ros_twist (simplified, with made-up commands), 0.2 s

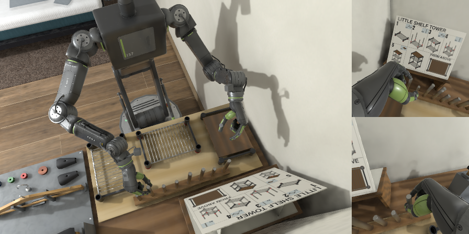R 679 -183 193, 36 53 -77, 83 -56 0, 3, tips 15 34 124, 16 60 125, 7 43 72, -10 40 64, -21 39 58. L 625 191 303, 27 -67 -69, -91 -40 3, 24, tips 15 -19 124, 15 -74 125, 6 -43 75, -10 -40 66, -22 -39 60. Base. Camera 922 -155 1208, -44 18 -88, 39 92 -1

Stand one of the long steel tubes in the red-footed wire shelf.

right_twist: {linear: {x: -0.054, y: 0.008, z: 0.170}, angular: {x: -0.01, y: 0.01, z: 0.16}}
right_gripper: {position: 0.001}
right_thumb: {thumb_x: 0.001, thumb_y: 0.007, thumb_z: -0.002}
right_index: {index_x: 0.002, index_y: -0.005, index_z: -0.002}
right_middle: {middle_x: 0.000, middle_y: 0.001, middle_z: -0.012}
right_ring: {ring_x: 0.000, ring_y: 0.000, ring_z: -0.013}
right_little: {little_x: 0.000, little_y: 0.000, little_z: 0.000}
left_twist: {linear: {x: 0.105, y: -0.114, z: -0.072}, angular: {x: 0.19, y: 0.01, z: -0.40}}
left_gripper: {position: 0.021}
left_thumb: {thumb_x: 0.000, thumb_y: -0.009, thumb_z: -0.003}
left_index: {index_x: 0.000, index_y: 0.005, index_z: 0.000}
left_middle: {middle_x: 0.000, middle_y: 0.000, middle_z: 0.000}
left_ring: {ring_x: 0.000, ring_y: 0.000, ring_z: 0.000}
left_little: {little_x: 0.000, little_y: 0.000, little_z: 0.000}
cmd_vel: {linear: {x: 0.000, y: 0.000}, angular: {z: 0.00}}
